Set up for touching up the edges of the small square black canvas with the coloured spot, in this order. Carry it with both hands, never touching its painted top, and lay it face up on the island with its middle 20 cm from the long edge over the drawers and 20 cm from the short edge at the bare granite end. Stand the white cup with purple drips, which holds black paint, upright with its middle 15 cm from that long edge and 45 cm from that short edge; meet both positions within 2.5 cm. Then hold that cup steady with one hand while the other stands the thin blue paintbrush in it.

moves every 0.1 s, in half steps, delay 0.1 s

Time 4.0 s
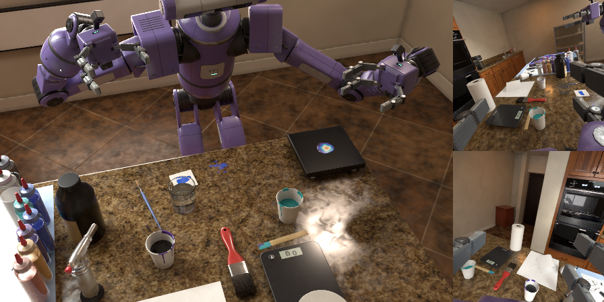C542 R435642486556507418417506444128e352703560 L588675498416507446446501584128e611727587

hold
R500492502 L500492500e505488508
R500476504e509492485 L500474502498500500500e512462523
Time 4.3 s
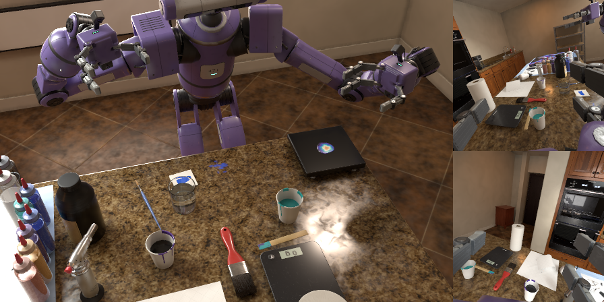C542 R435642486557507418417506444128e352703560 L588674498416507446446501584128e611726587

R498458506498500500500e514482479 L500456504e516436531
R498448504e511468483 L500446504e514426529
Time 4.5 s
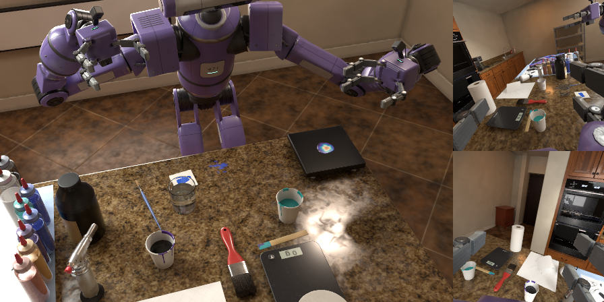C542 R435637487557506418418505444128e354701557 L588669499416506446446502584128e613719591

R500448502e509458487 L500448502e510428525
R500454500e509460491 L500456500e506434521
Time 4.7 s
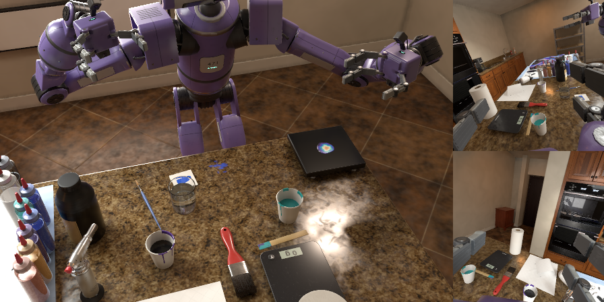C542 R435631487557506418418505444128e355696556 L587662499416506446446502584128e614711593

R500470496e508472499 L500472498e502444520
R503492492502500500500e510490501 L502494494502500500500e500460520
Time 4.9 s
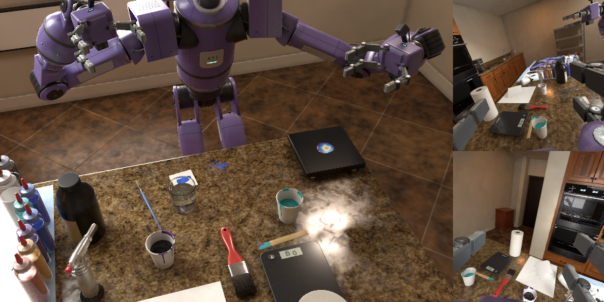C542 R435627487557506418418505444128e356693555 L587659499416507446446502584128e615705595

R503504492e508502499 L502506494e501482512
Re504504496
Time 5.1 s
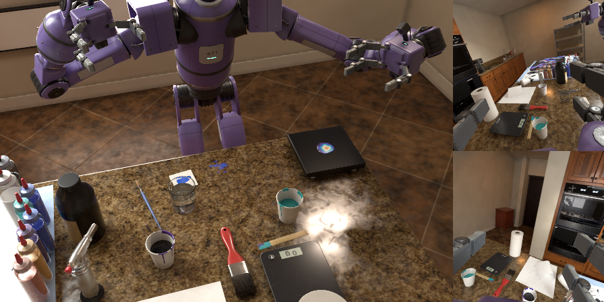C542 R435627486557506418418506444128e356693555 L588659498416507446446501584128e615702597

L500502500
hold
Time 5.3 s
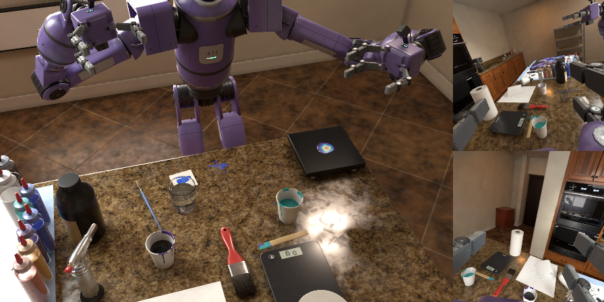C542 R435628486557507418418506444128e357693555 L588660498416507446446501584128e615702597

R500498502500500500460 L500498502500500500496
R508506501504500500460 L500504504498502496500
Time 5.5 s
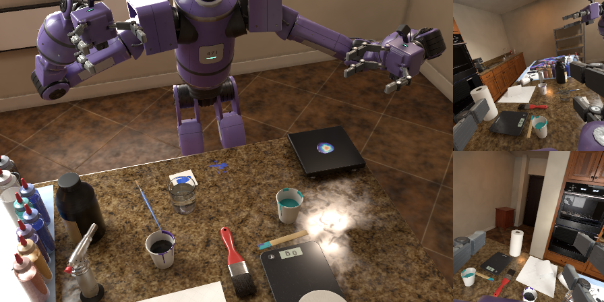C542 R435627486557507418418506444128e357693555 L588660498416507446446501584128e615702597

R524520498508498499460 L502512506495506492500
R546536496514496499500 L501524510491510487500
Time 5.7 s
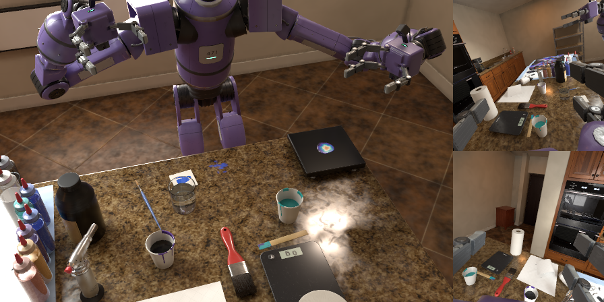C542 R439631485557510419418509443125e356692555 L588662499415509449449506586126e615702597

R565550493522494498500 L501534516487516481500
R575558496526492498460 L503540518484518477500
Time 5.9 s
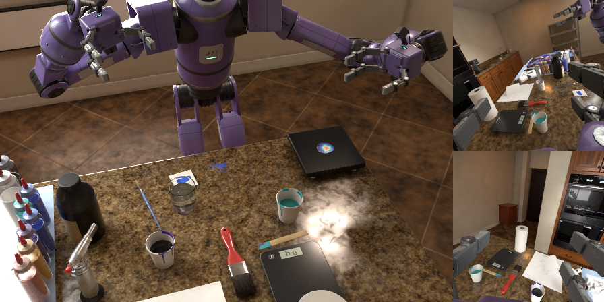C542 R444635485559515421419513443103e356689553 L588665501413512452453512588124e614703596

R578564498528490498500 L502542520484520475500
R580566500528490498500 L500544520484520475500
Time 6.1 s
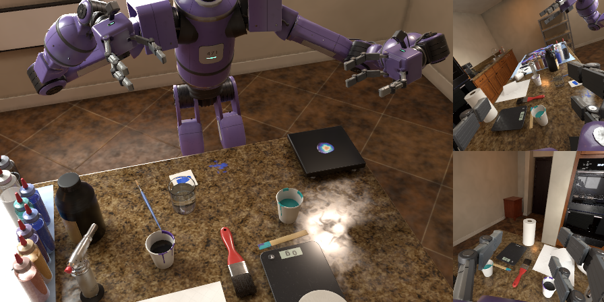C542 R453642484562523425421520442088e356685552 L588670503411517458462522590124e614703595

R580566502528492498500 L502542520484520475500
R582566504528492498500 L502544520484520475500
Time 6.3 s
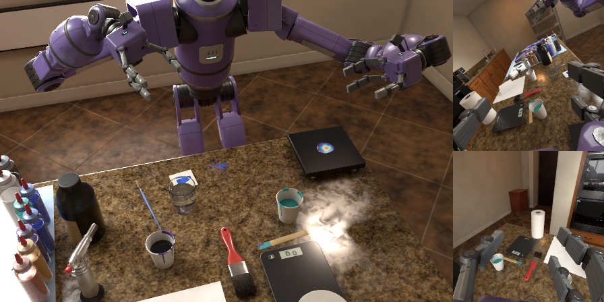C542 R462650484564530429423527442080e357680549 L588675505410523463471531591124e614703594

R582564508528490496500 L502544520484522475500
R579566512530490496500 L502546520484522475500e506488502
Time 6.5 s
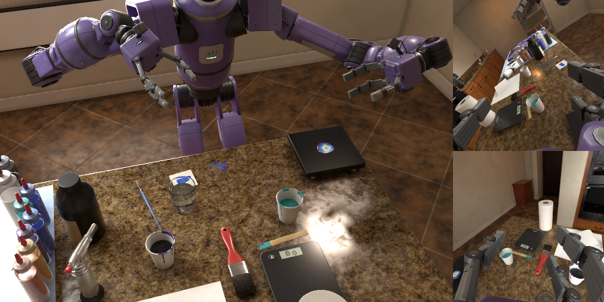C542 R471657485567537435425534443080e359675545 L589680508410530469482539590124e614703594

R579566514530490496500 L502542520484520475500e511480515
R581564516528490496500 L504542520484520475500e514474521
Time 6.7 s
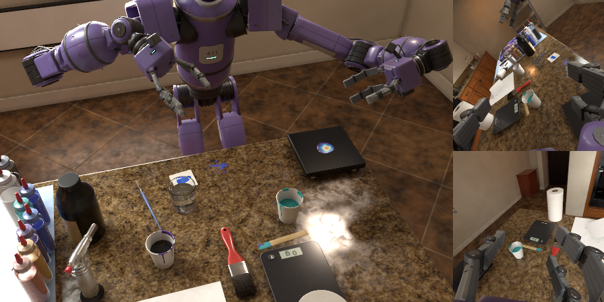C542 R480664486569543442428541445080e362673540 L589685510411536474493546588124e615701595

R581566518528490498500 L504544520484520475500e514474521
R578568522530490498500 L504546520484520475500e512476523
